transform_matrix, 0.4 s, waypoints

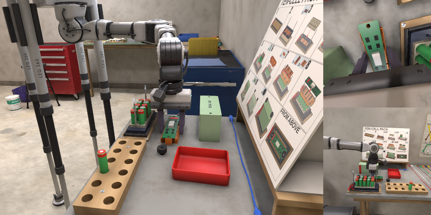R 821 30 14, 0 0 -100, -76 -66 0, 48. Camera 1273 -374 327, -72 59 -37, 64 77 -3
matrix: 0.655 -0.756 0.002 0.821 -0.756 -0.655 0.002 0.030 0.000 -0.003 -1.000 0.014; gripper: 0.048

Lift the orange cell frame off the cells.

gripper: 0.058
